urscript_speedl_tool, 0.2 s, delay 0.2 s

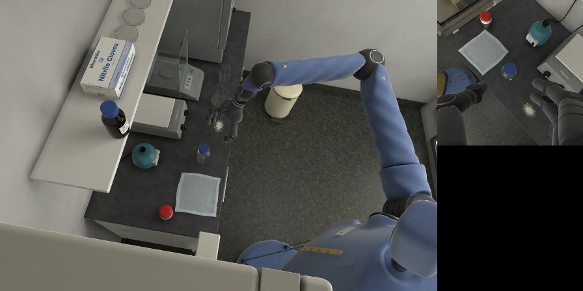R 96 1129 608, -34 92 -19, -56 -4 83, 88, tips 0 -56 177, 15 55 178, -15 54 178. Camera 2285, 8 90 42, 100 -8 0

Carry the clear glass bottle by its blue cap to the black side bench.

speedl(in_tool([0.003, 0.000, 0.002, 0.00, 0.00, 0.00]), a=5)
rq_move(108)
set_thumb([0.000, 0.000, 0.000])
set_index([0.000, 0.000, 0.000])
set_middle([0.000, 0.000, 0.000])
